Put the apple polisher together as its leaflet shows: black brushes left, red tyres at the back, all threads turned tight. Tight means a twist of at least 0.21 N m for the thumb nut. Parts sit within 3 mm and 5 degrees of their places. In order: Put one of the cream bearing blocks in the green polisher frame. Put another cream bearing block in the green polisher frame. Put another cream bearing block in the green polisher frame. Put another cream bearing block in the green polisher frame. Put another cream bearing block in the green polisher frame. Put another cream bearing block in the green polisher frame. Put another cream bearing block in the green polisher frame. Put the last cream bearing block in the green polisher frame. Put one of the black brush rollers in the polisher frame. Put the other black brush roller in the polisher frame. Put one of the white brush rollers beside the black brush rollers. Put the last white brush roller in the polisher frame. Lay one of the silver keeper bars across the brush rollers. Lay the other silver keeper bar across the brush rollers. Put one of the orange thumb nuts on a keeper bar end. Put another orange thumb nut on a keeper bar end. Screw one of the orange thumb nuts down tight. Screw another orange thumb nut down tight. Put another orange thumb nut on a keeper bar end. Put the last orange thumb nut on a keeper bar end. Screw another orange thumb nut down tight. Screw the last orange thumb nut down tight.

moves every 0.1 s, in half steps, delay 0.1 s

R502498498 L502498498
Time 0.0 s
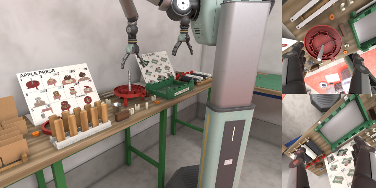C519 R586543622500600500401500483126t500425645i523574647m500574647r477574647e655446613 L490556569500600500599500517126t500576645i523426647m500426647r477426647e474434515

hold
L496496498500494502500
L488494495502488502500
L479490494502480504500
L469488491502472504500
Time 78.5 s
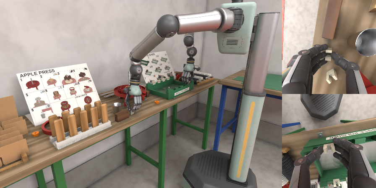C519 R597598609495600499422496438026t500478644i523518646m500522647r477518646e612496675 L488609509487597482420500560010t500514645i523488646m500486647r477490646e534493476

Rt500501500m500498500 L504488502m500504499
Rt500499500m500501500 L508476505t500496499i500501500
R502500500i500501500r500501500 L517458512502500500500
Rt500499500i500502500m500501500r500502500 L530446521502502498500r500501500
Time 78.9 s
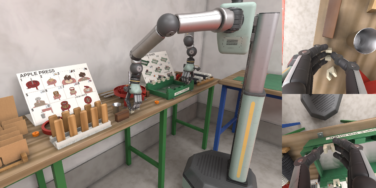C519 R597598609495600499422496438028t500477644i523518646m500523647r477518646e612496675 L489606510487597482420500560009t500513645i523489646m500486647r477490646e534492475

R504498500t500498500m500501500 L546436535504502496500m500505499
R504496500t500496500i500504500m500503500r500504500 L560434545507502495500t500498499m500504499
R502488502t500493500i500507500m500505499r500507500e500486500 L567440551507502495500
R498476502t500495501m500504500r500507501 L570450556507502495500t500499500r500499500
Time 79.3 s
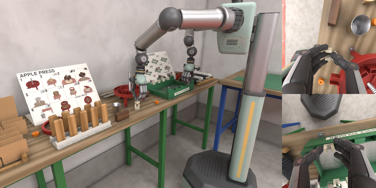C519 R597597609495600499422495438033t500475644i523522646m500525647r477521646e612496675 L499593518488598486421499562009t500513645i523489646m500486647r477491646e536487471

R483468504502500502500i500505501 L574466558507502493500i500499500m500503499
R465462506502502504500t500501501i500498501m500498500r500499501 L578482559507504493500
R441468510502502504500t500505500i500496500m500494500r500496500 L578498561507504493500t500499499e489498527
R420478514501502506500 L582510563507504493500
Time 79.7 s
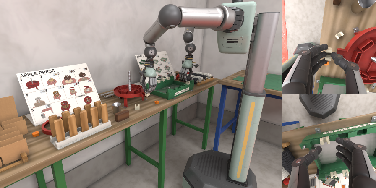C519 R591590610493600500421494439038t500471645i523525647m500527647r477526647e611490675 L514587530492599492423499564010t500514645i523488646m500486647r477490646e536484472

R408490516501504506500t500502500m500499500r500499500 L582516563507504493500m500502499
R400496517503504506500t500505498i500496499m500498499r500497499 L584518563509504493500t500498499m500503499
R400496517503504508500t500501500i500499500m500499500r500499500 L574514558507502493500t500496499i500502500m500504499r500501500
R400496515503504508500t500503500i500499500m500497500r500498500e473496475 L563512549507502495500t500495498m500505498
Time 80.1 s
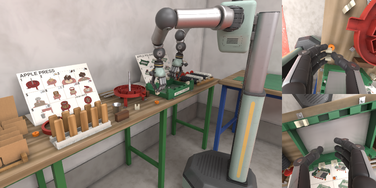C519 R567588614488599502420492441028t500476644i523521646m500522646r477522646e607487671 L533591546498600497425500566009t500514645i523488646m500487647r477490646e532487482

R398498517503504508500t500504500i500499500m500497500r500498500e469494471 L547508533504502496500r500502499e491508531
R398496517503504508500t500500501i500501500m500501500r500500501e467498466 L530504519t500496499r500501500
R398496515503504508500m500501500r500501500e468502464 L513498509502500498500t500497499m500504499
R400500515503504508500e466504460
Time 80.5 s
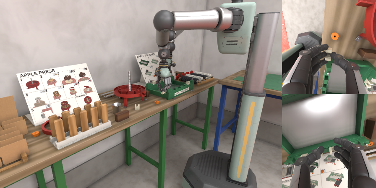C519 R547588617484599504419489443026t500478645i523521646m500521647r477521647e602486666 L540592551499600499425500566009t500513645i523489646m500487647r477491646e531488486

R402508516505504509500t500499500 Lt500498499r500499500
R404514516505504509500 L502498500t500499500i500499500m500503499
R406524516503502508500
R410532516503502508500
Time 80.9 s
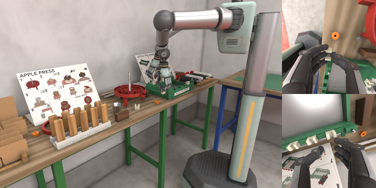C519 R525590620479597508418487445027t500477645i523522646m500522647r477522646e595488656 L540592551500600500425500566009t500513645i523489646m500486647r477491646e531488486

R420538514503504508500
R432534511503504508500 Lm500502499
R453524509
R475514505
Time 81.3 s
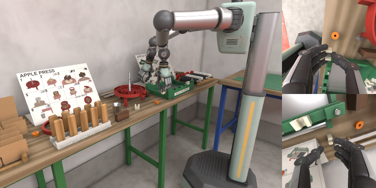C519 R507598622475596510417484447027t500476645i523522646m500522647r477522646e588497641 L540592551500600500425500566010t500514645i523489646m500486647r477490646e531488486

R492506503 Lt500499499r500499500
hold
R504498502500500502500
Lt500497499i500501500m500504499r500501500
